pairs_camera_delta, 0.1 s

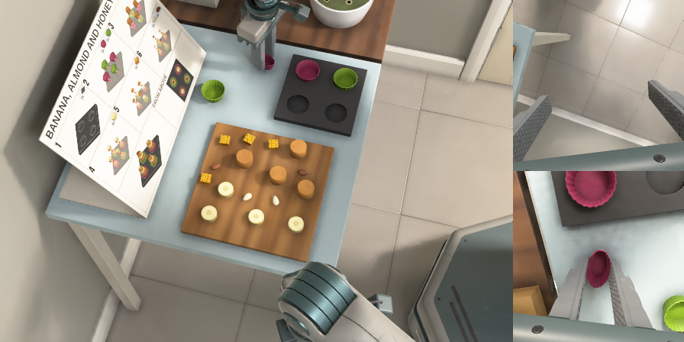R 17 -252 1560, 2 45 89, -53 76 -37, 28. L 75 264 1037, 2 45 89, 27 86 -44, 128. Base. Camera 1307, -2 -45 -89

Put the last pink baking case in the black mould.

R: position x=+0 y=+0 z=-4 grip=-4 | L: position x=+0 y=+0 z=+0 rotation rx=+0.0 ry=-0.1 rz=+0.0 | base forward=+0 left=+0 turn_left=+0.0
